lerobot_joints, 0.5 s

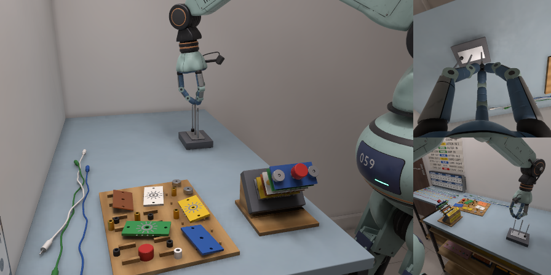R joints 44 52 66 0 65 -89, 431 -432 158, -11 5 -99, 71 71 -4, 6, tips 0 -13 147, 11 7 147, -6 3 146. Torso joints 320. Base. Camera 708 654 405, -26 -91 -32, -96 28 0
{"j1.pos": 43.9, "j2.pos": 51.8, "j3.pos": 66.5, "j4.pos": 0.4, "j5.pos": 65.3, "j6.pos": -89.1, "grip.pos": 4, "thumb_x.pos": 0.0, "thumb_y.pos": -13.2, "thumb_z.pos": 146.7, "index_x.pos": 11.1, "index_y.pos": 7.1, "index_z.pos": 146.8, "middle_x.pos": -6.2, "middle_y.pos": 3.0, "middle_z.pos": 145.7, "t1.pos": 320.4, "forward.pos": 0.0, "left.pos": 0.0, "turn_left.pos": 0.0}

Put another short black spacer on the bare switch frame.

{"j1.pos": 43.6, "j2.pos": 53.5, "j3.pos": 66.8, "j4.pos": -0.1, "j5.pos": 63.1, "j6.pos": -88.6, "grip.pos": 0, "thumb_x.pos": 0.0, "thumb_y.pos": -9.9, "thumb_z.pos": 145.3, "index_x.pos": 7.7, "index_y.pos": 2.5, "index_z.pos": 144.7, "middle_x.pos": -5.0, "middle_y.pos": 2.2, "middle_z.pos": 145.0, "t1.pos": 320.3, "forward.pos": -0.2, "left.pos": 0.0, "turn_left.pos": 0.0}
